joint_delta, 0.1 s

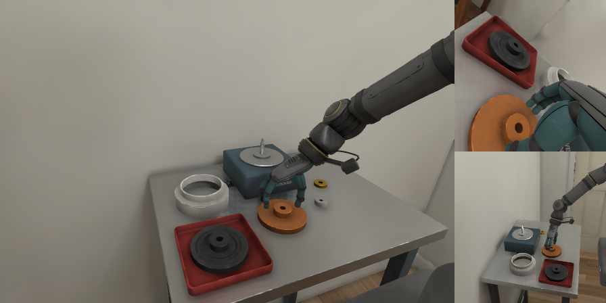R joints 69 42 57 118 5 37 -94, 419 -14 43, 0 0 -100, 34 94 0, 55, tips 13 6 105, 18 75 106, 3 72 105. Torso joints 579. Base. Camera 25 270 374, 85 -33 -41, -35 -94 2

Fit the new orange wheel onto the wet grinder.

R487521482500490480494480t500512500i500490500m500488500 B500500500
